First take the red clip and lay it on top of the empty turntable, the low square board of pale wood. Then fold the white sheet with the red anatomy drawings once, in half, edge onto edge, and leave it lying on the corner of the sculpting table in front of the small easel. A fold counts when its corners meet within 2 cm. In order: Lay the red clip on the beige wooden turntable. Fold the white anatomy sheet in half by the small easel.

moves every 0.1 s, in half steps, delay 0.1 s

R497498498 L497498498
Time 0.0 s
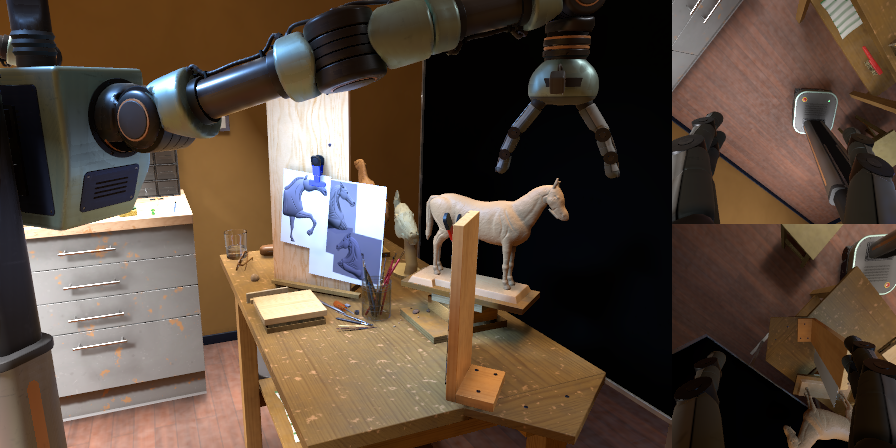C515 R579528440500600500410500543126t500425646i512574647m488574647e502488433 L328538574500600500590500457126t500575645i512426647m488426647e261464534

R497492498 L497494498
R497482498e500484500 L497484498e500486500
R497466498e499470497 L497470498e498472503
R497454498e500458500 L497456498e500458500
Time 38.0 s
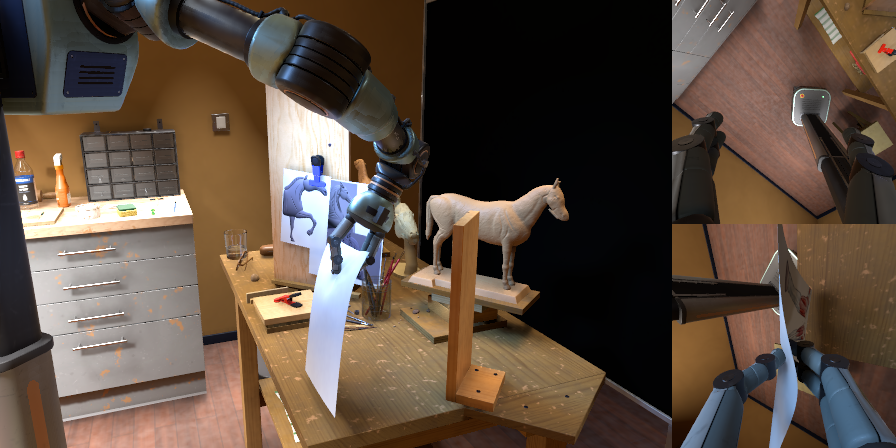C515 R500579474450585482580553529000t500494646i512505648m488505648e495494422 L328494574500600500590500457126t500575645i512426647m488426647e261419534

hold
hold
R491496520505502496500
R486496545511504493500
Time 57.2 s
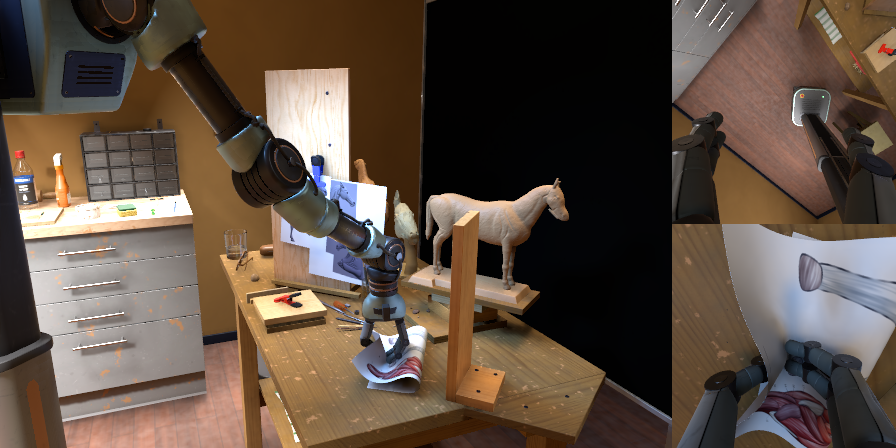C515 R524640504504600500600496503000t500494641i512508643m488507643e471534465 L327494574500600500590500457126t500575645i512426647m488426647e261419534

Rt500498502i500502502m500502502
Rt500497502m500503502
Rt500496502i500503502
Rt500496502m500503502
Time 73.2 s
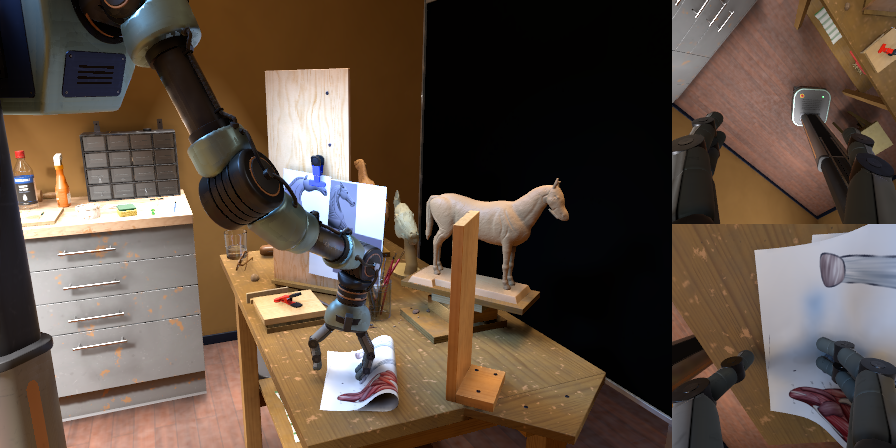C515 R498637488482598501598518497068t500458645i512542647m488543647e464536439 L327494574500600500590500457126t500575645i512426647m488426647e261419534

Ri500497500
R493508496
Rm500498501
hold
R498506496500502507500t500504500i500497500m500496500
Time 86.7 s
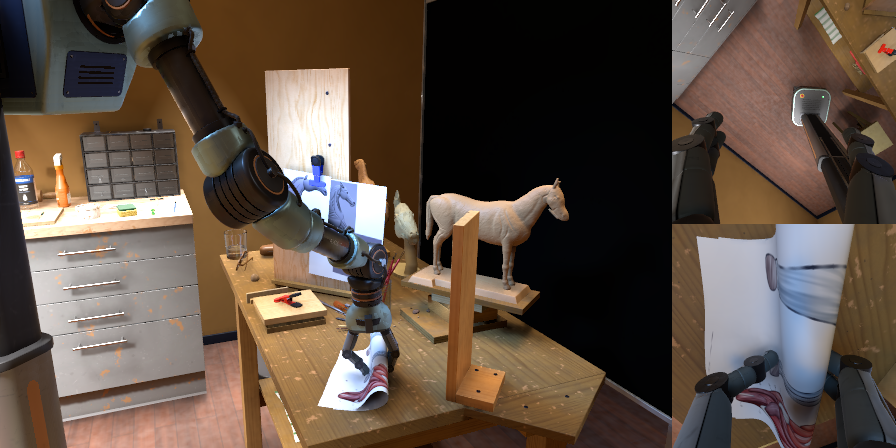C515 R516638487508600500600492497016t500484643i512517645m488518645e465535440 L328494574500600500590500457126t500575645i512426647m488426647e261419534

hold
Rt500498501m500499500
Ri500500501m500500501
R498502499499500497500t500498502i500501501
R498506499500500493500t500498501
R498510499501500491500
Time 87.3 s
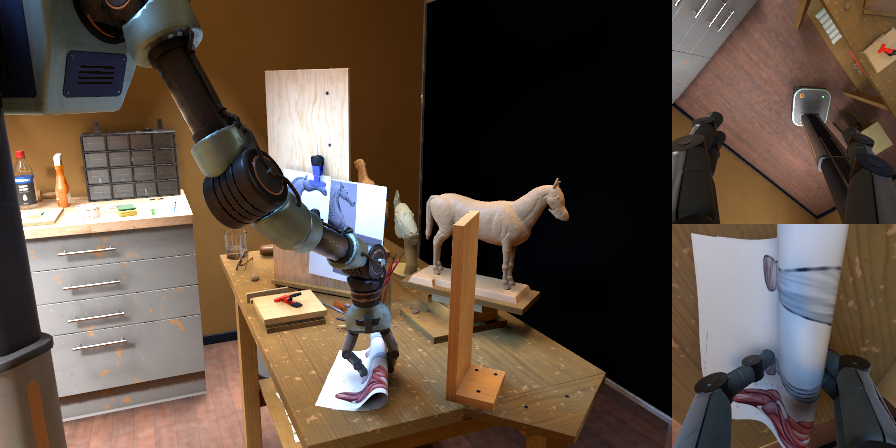C515 R516638487510600499599490497021t500481645i512519646m488519647e464536440 L328494574500600500590500457126t500575645i512426647m488426647e261419534

R497510498501500491500i500499500
R499510497500500493500t500499501
R499510497500500496500i500499500
Rt500497502i500501500m500500499
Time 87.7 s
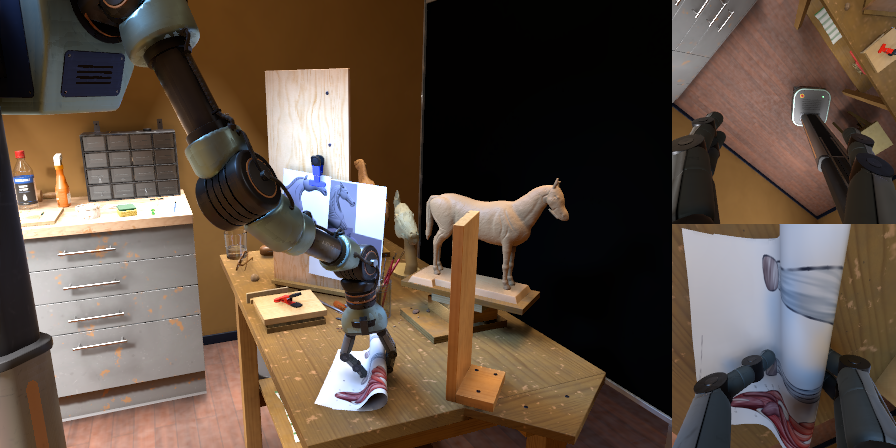C515 R515639487514599500599486497020t500482644i512520647m488520647e463536439 L327494574500600500590500457126t500575645i512426647m488426647e261419534

Rt500490502i500507500m500507500
Rt500482502i500515500m500514500
Rt500479502i500516500m500516500
R499510497t500477502i500514499m500514499
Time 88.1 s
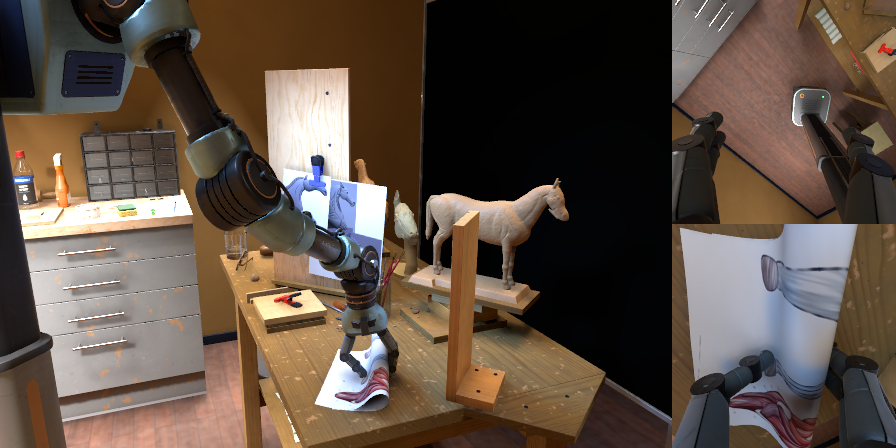C515 R516639487514599500599486497038t500477643i512532647m488532647e463536439 L327494574500600500590500457126t500575645i512426647m488426647e261419534

Rt500477503i500510499m500509499
Rt500476503m500504500
Rt500477503m500499500
Rt500477502i500499500
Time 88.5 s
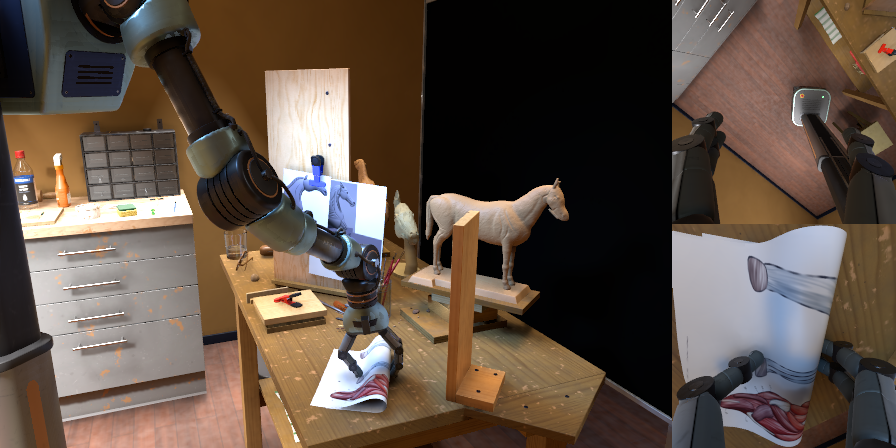C515 R516638488514599500599486497057t500467643i512542646m488540647e463536439 L327494574500600500590500457126t500575645i512426647m488426647e261419534

Rt500478502i500497500
Rt500479502i500496500
hold
hold
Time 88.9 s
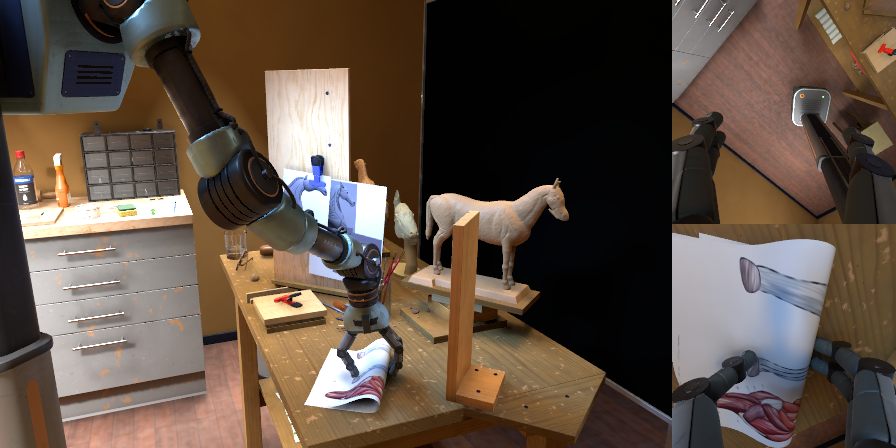C515 R516638488513599500599487497062t500460645i512539646m488538646e464536439 L327494574500600500590500457126t500575645i512426647m488426647e261419534

hold
R490512494497500485500
R485504494498500471500
R482502492499502462500t500486501
R483502493498502460500t500488500i500499500m500499500
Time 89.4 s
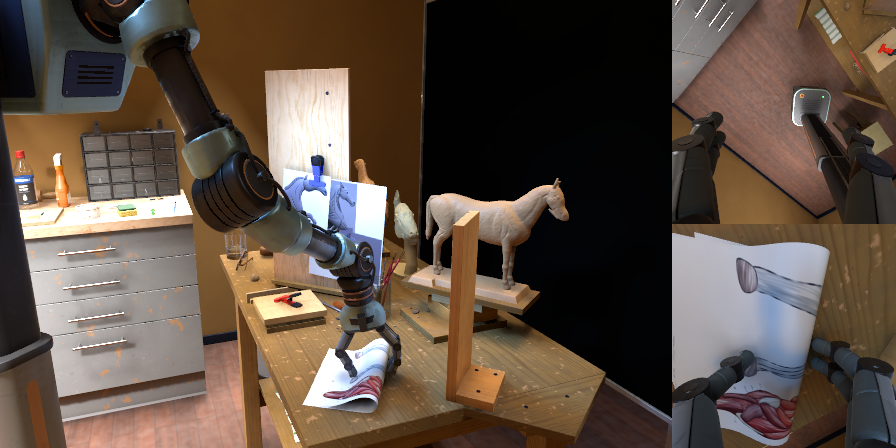C515 R515636488524597500597476497063t500457645i512538646m488538646e458537435 L327494574500600500590500457126t500575645i512426647m488426647e261419534

R482504492499502458500t500502500
R481506493498500460500t500498500i500496500m500495500
R485506494499500462500t500510499i500485498m500485498
R490506494497500468500t500502501i500497500m500497500
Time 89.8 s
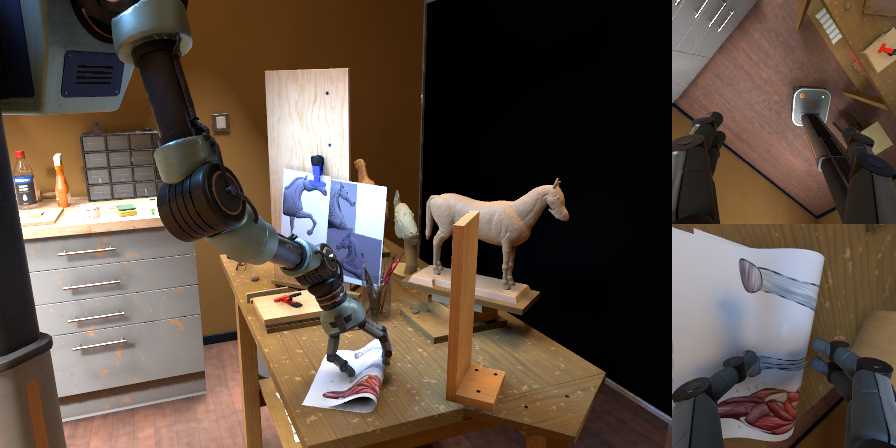C515 R512635488549587499587451497055t500463644i512536646m488535646e447540433 L327494574500600500590500457126t500575645i512426647m488426647e261419534

R493506496499500478500i500500501m500500501
R492506498499500486500t500505500i500497500m500497500
R495506497501500491500t500501501i500497500m500498500
R495508497t500503500i500495499m500495499
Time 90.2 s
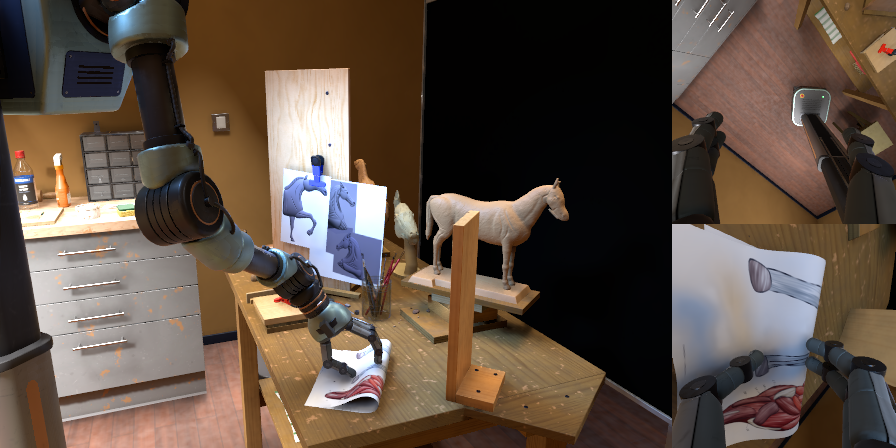C515 R510635487560580498580440497041t500472644i512530646m488529646e441542434 L327494574500600500590500457126t500575645i512426647m488426647e261419534

R498506496499500502500t500499502i500498501m500498501
R501506498499500509500t500503500i500496499m500495499
R506506497501500519500t500507499i500492499m500491498
R511506497500500528500i500493499m500492498
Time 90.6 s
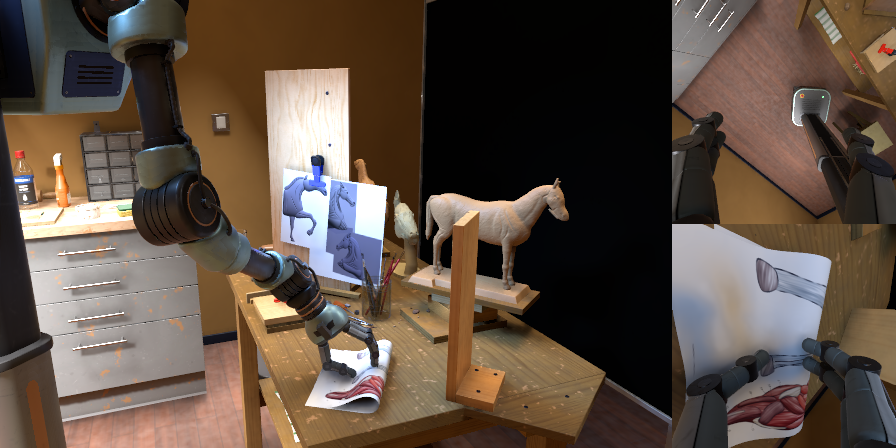C515 R510636487558582498582442497032t500477644i512526646m488526646e443541434 L327494574500600500590500457126t500575645i512426647m488426647e261419534

R514506496500500532500t500502500i500497500m500496500
R513506498502500533500t500499501
R505502499502500520500
R501500498t500497502
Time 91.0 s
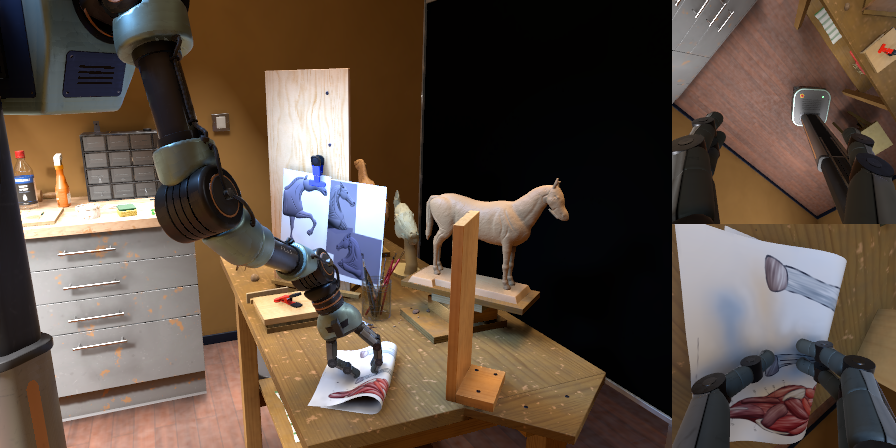C515 R512637487539592499592461497023t500481643i512521645m488521645e452539433 L328494574500600500590500457126t500575645i512426647m488426647e261419534

R498500499499500502500i500501501
hold
hold
R506504497501500505500m500501501
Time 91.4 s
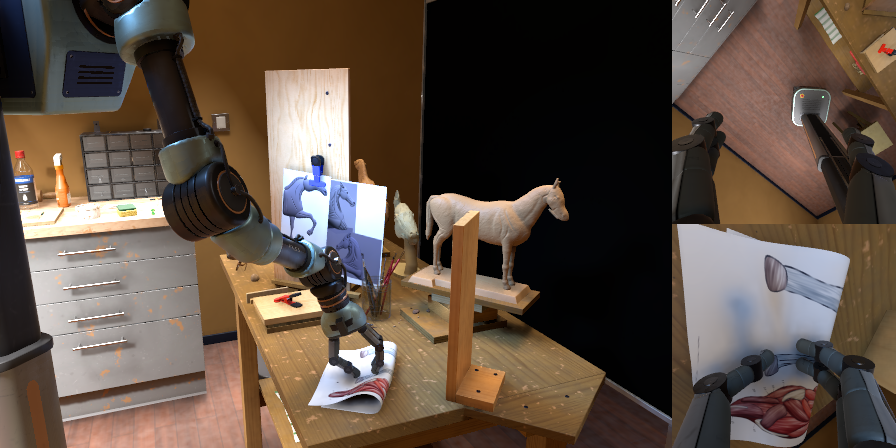C515 R511637487537593499593463497023t500481644i512521646m488520646e452539434 L327494574500600500590500457126t500575645i512426647m488426647e261419534

R514506496500500512500t500496501i500502501m500502501
R515506497500500516500t500490502i500507501m500508501
R515508497501500519500t500492502i500504501m500505501
R511508497501500519500t500486501i500510500m500511500
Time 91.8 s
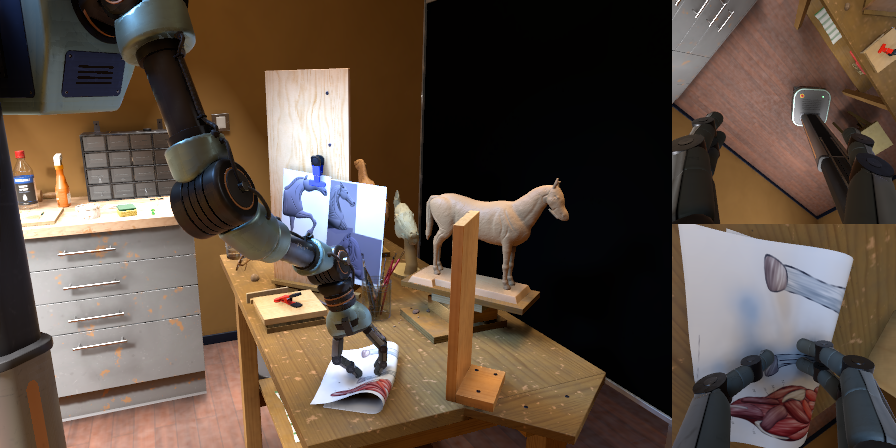C515 R513638487529596499596471497027t500479644i512524646m488523646e457538435 L327494574500600500590500457126t500575645i512426647m488426647e261419534

R511510497501500519500t500484502i500510500m500510500
R506510497500500516500t500484502i500510500m500510500
R504510498500500516500t500483502i500508500m500507500
R499512497500500516500t500483502m500505500
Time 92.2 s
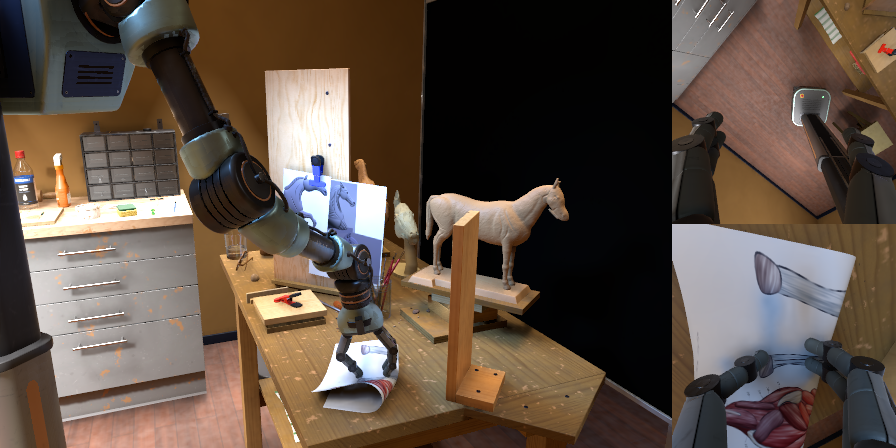C515 R515638487518598500598482497040t500474644i512531646m488532646e461536437 L327494574500600500590500457126t500575645i512426647m488426647e261419534

R499512497501500514500t500483502
R498512496499502513500t500483503m500503501
R498512496499502513500t500483503i500503501m500503501
R498512496500500512500t500496502i500500501m500500501
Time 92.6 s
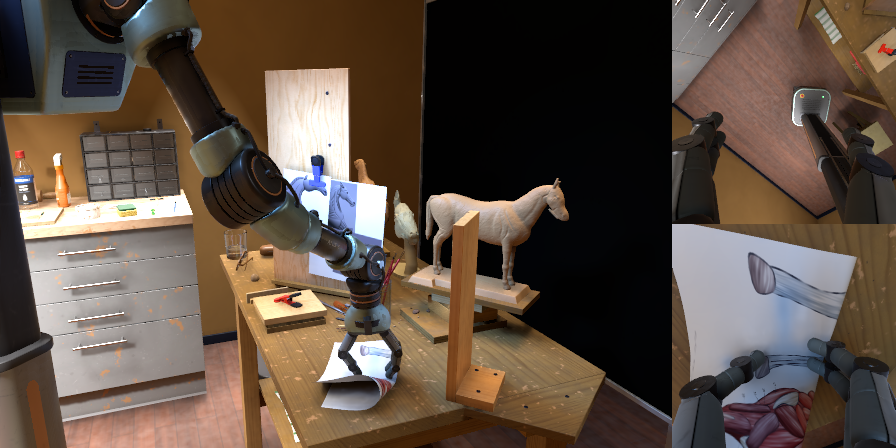C515 R516639487506600500600494497046t500470644i512533646m488533646e466535442 L327494574500600500590500457126t500575645i512426647m488426647e261419534

R498512496501500510500t500503500i500497500m500497500
R498510496499500509500t500505500i500497500m500497500
R498510496499500509500t500503500
Ri500498500m500498500
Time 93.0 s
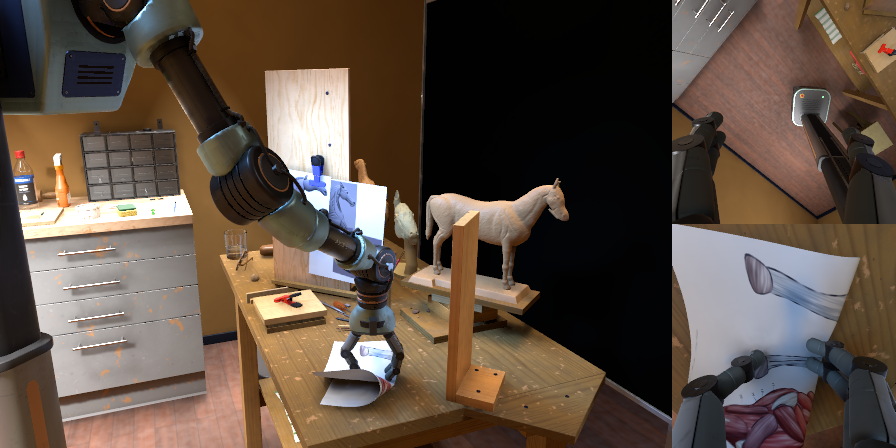C515 R516639487500600500600500497043t500471645i512532646m488531646e468535444 L327494574500600500590500457126t500575645i512426647m488426647e261419534

hold
Rt500500501m500499501
Rt500499501i500499501
Rm500500501
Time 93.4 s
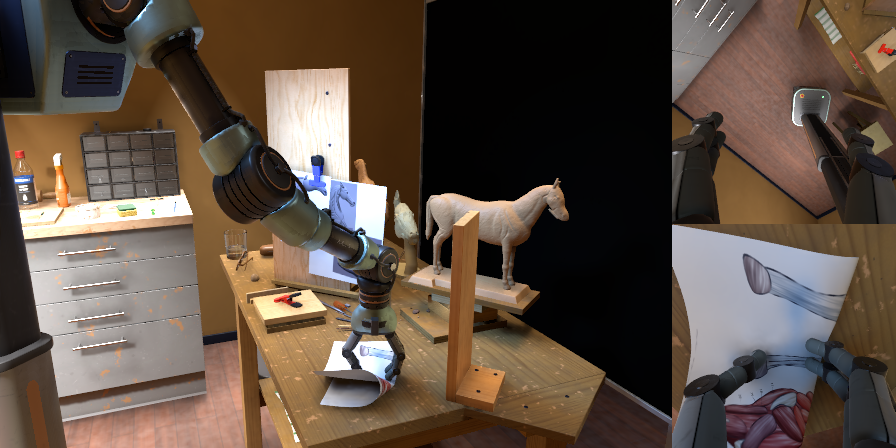C515 R516639487499600501600501497042t500472645i512531645m488531646e468535444 L327494574500600500590500457126t500575645i512426647m488426647e261419534

hold
R493510496
R489510491499494502500
R485510487499488502500
R479510481500480504500
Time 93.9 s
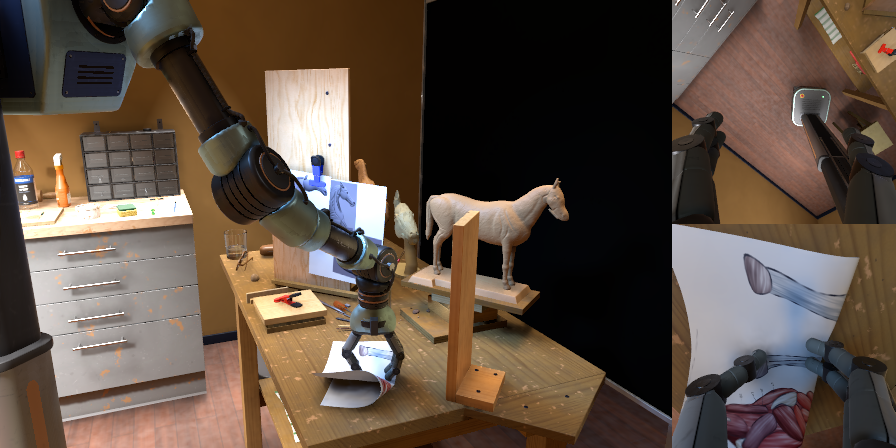C515 R515639487500600501600500501042t500472645i512532646m488531646e467535443 L327494574500600500590500457126t500575645i512426647m488426647e261419534

R476510474500476504500
R475510472498474503500
R475510472499472502500
R475510472499474502500
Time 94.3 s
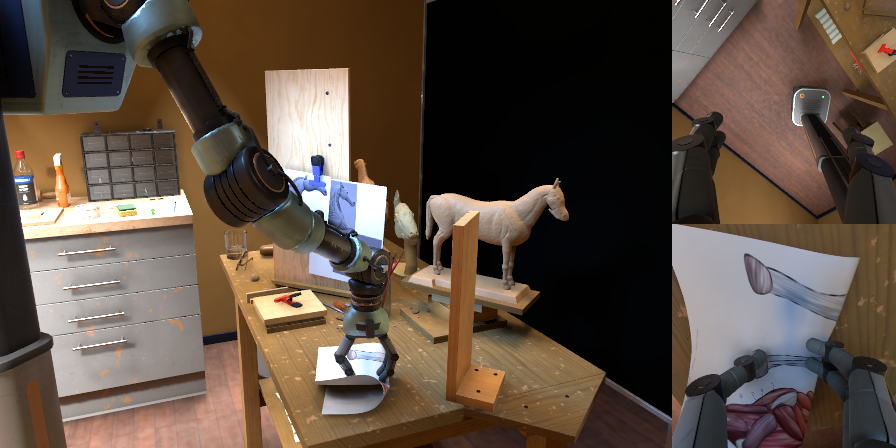C515 R511639483500600501598500519042t500472645i512532646m488531646e465534437 L327494574500600500590500457126t500575645i512426647m488426647e261419534

R475510472498474503500
R477510473498474503500
R477510473499474502500
R475510472499472502500
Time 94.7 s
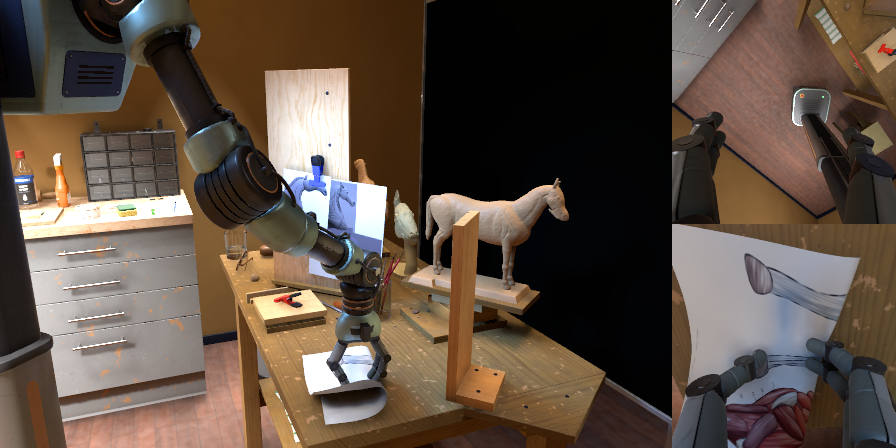C515 R507639479500600501593500538042t500472645i512532646m488532646e463534432 L327494574500600500590500457126t500575645i512426647m488426647e261419534

R476510474499474502500
R479510476499478502500
R482510478498484503500
hold
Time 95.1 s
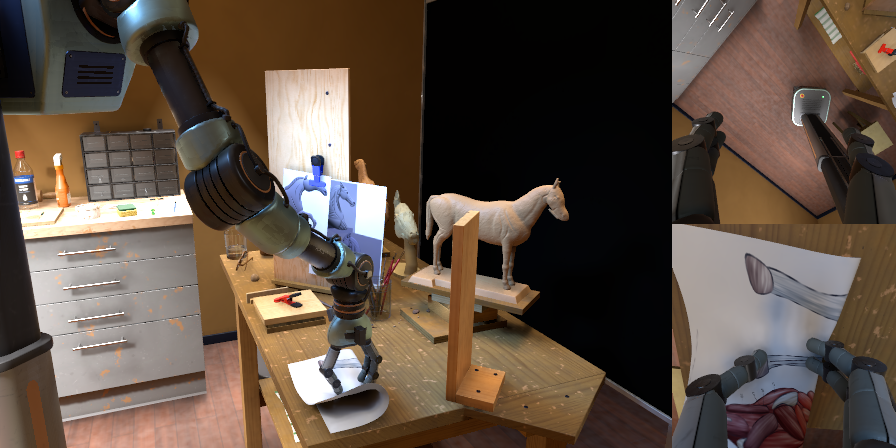C515 R504639476501600501586499551042t500473645i512532646m488532646e462533428 L327494574500600500590500457126t500575645i512426647m488426647e261419534

hold
hold
R495506493
R495500493t500501500i500496500m500497500
R501488494500510500500t500509498i500490499m500491499
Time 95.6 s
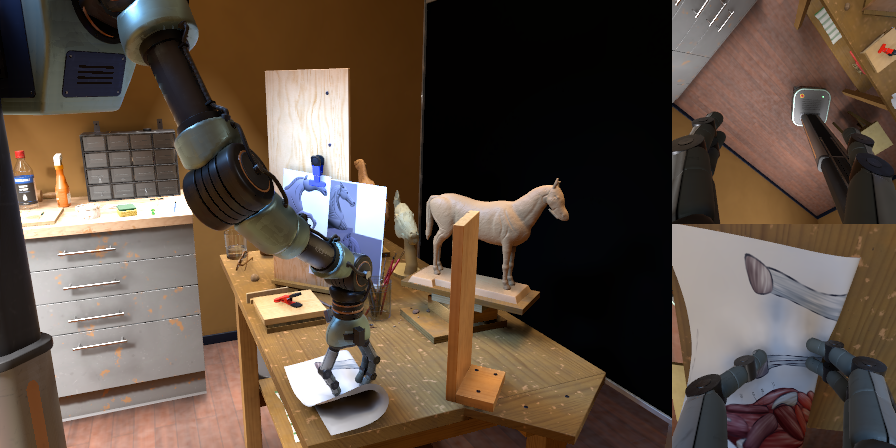C515 R503639475500600500585500553042t500472645i512531646m488531646e462532427 L328494574500600500590500457126t500575645i512426647m488426647e261419534

R509476496502520497500t500519493i500483496m500483496
R517466498501526494500t500527489i500478494m500478494
R522460501501526494500t500522490i500481494m500481494
R533450507502518497500t500514495i500486496m500486496
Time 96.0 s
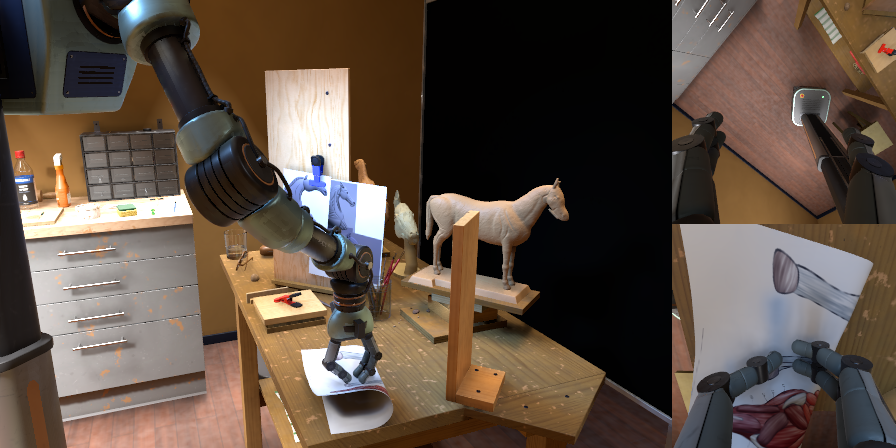C515 R506632475503600501592496538000t500497636i512510641m488510641e465529422 L328494574500600500590500457126t500575645i512426647m488426647e261419534

R541444512501510498500t500507499i500491498m500491498
R553450524501504503500t500502503i500496501m500496501
R555460536499502506500t500483509i500511506m500510506
R537474556t500482508
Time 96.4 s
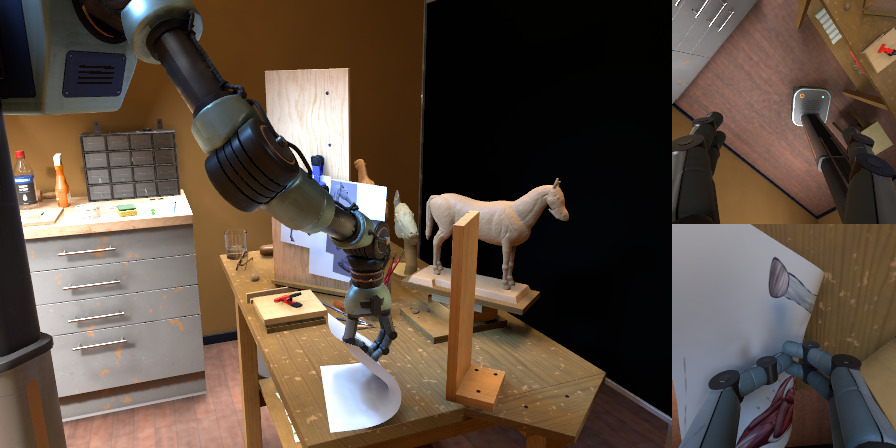C515 R517622480502600501594498534000t500497639i512508643m488508643e473524425 L328494574500600500590500457126t500575645i512426647m488426647e261419534

R512488544i500509503
Rm500504501
hold
R497498498
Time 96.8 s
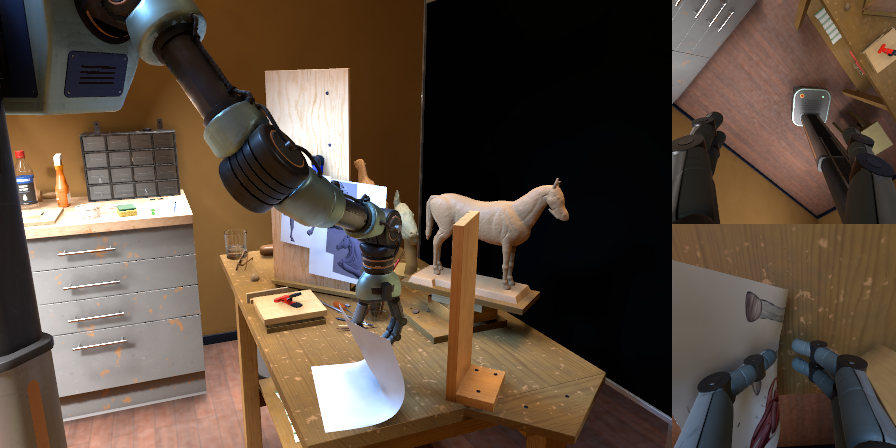C515 R518621486501600501594498533017t500482645i512517646m488517647e473527429 L328494574500600500590500457126t500575645i512426647m488426647e261419534

hold
hold
hold
R490498538501500498500
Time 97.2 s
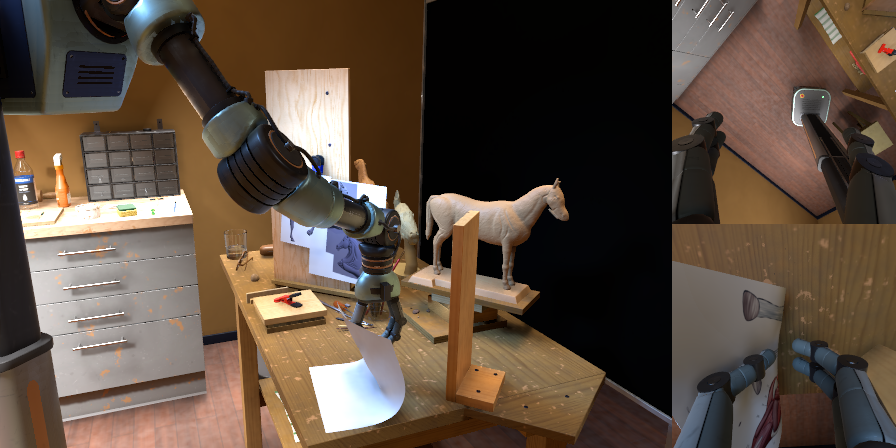C515 R518621486501600501594498534018t500482645i512517646m488517647e473527430 L328494574500600500590500457126t500575645i512426647m488426647e261419534

R481496572502500497500
R484494560
R493496519
L498498496
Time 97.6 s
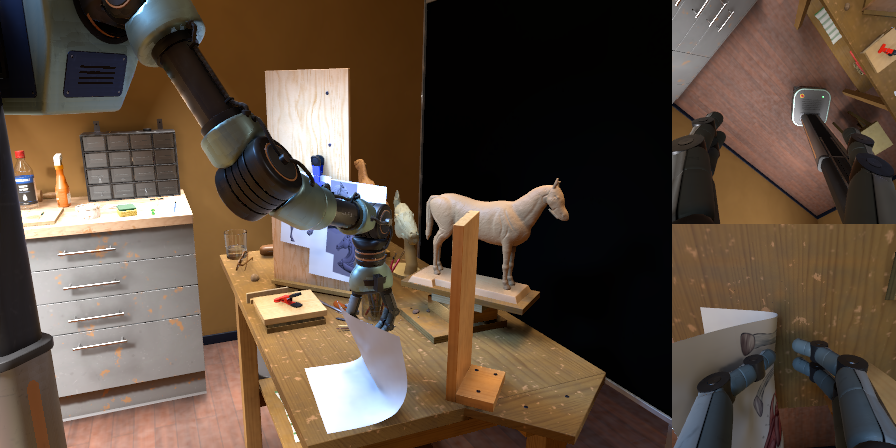C515 R516620496503600501594497534018t500482645i512517646m488517647e470531436 L328494574500600500590500457126t500575645i512426647m488426647e261419534

hold
R498500496501500498500
R493506496501502494500
R483516497503506488500
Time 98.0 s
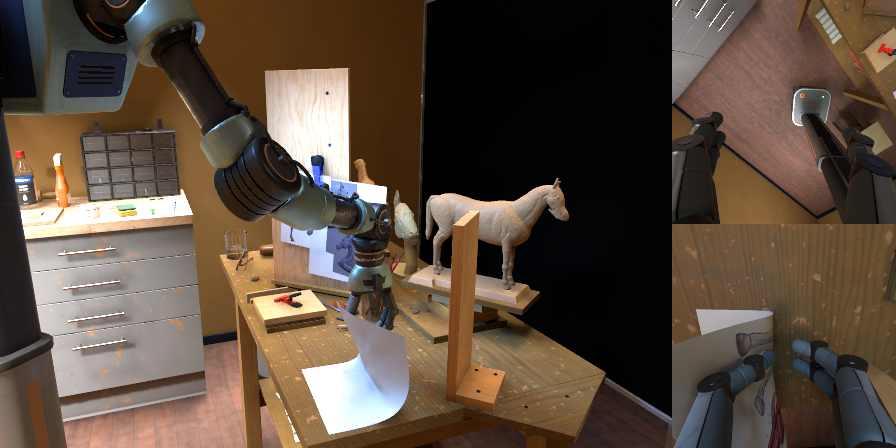C515 R515621496505600502594495533018t500482645i512517646m488517647e469532436 L328494573500600500590500457126t500575645i512426647m488426647e261420534

R472524493506510482500
R461528491508510479500
R457530487508506479500
R455532486508502479500
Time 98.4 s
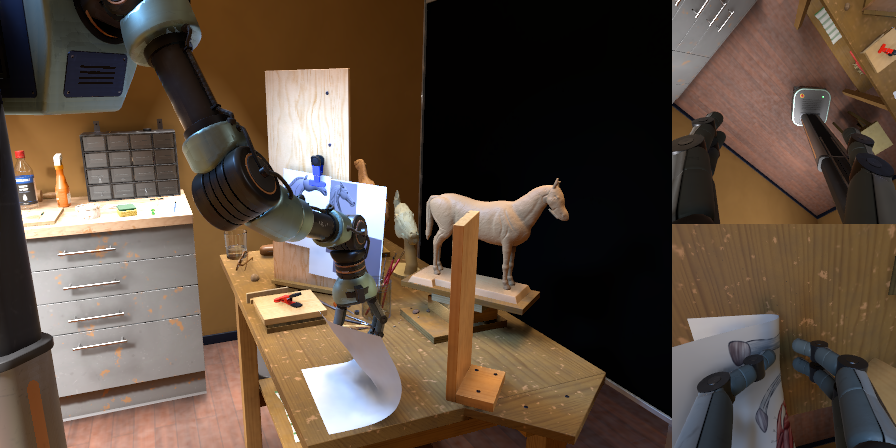C515 R509627495519598505594481527018t500482645i512517646m488517647e460535431 L328494574500600500590500457126t500575645i512426647m488426647e261419534

R463536488507500481500
R470536492505500484500
R481536493503500488500
R489534496502500492500
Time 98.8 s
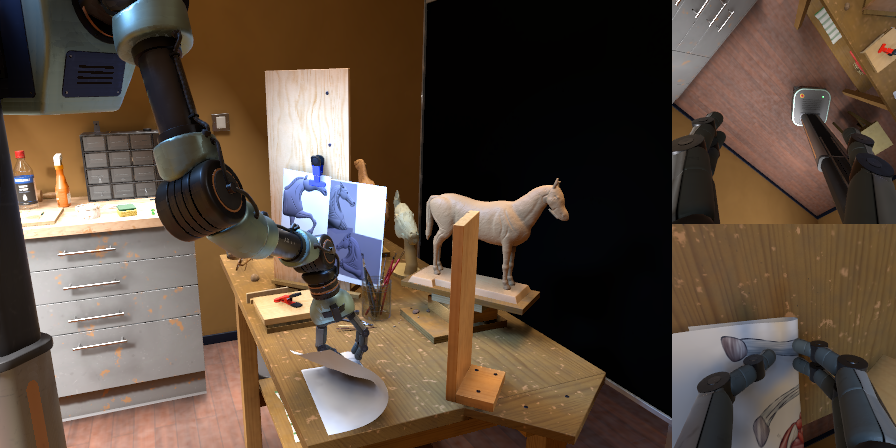C515 R503634493530595508591469526018t500482645i512517646m488517647e450538429 L327494574500600500590500457126t500575645i512426647m488426647e261419534

R495526497503500495500t500499501
R498518499502500497500
R499510497
Ri500499500
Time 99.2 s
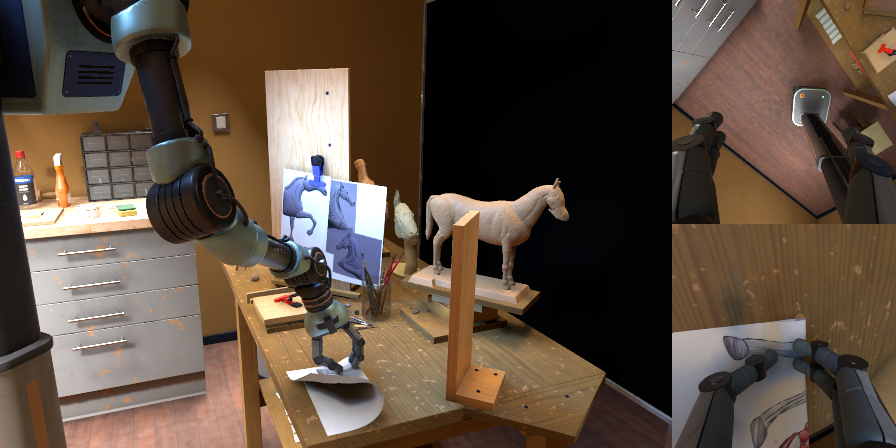C515 R502638493533594510590466526015t500485644i512518647m488517647e447539431 L327494574500600500590500457126t500575645i512426647m488426647e261419534

Rt500496502
Rt500495502
Rt500494502i500498500
hold
